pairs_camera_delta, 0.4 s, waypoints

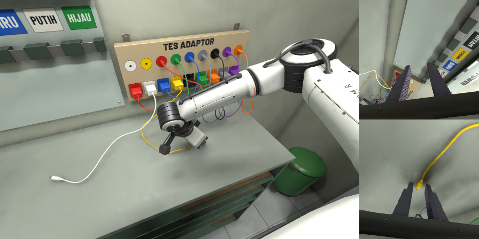R 78 79 609, 39 33 86, -66 -54 51, 28. L -491 67 294, 14 -58 80, -56 -71 -42, 40. Base. Head -22 43. Camera 496, 0 -73 -68

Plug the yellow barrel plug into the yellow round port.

R: position x=-1 y=+4 z=+3 rotation rx=+0.0 ry=-0.1 rz=+0.0 grip=-28 | L: position x=+0 y=+0 z=+0 | base forward=+0 left=+0 turn_left=+0.0 | head pan=+0.1 tilt=+0.0
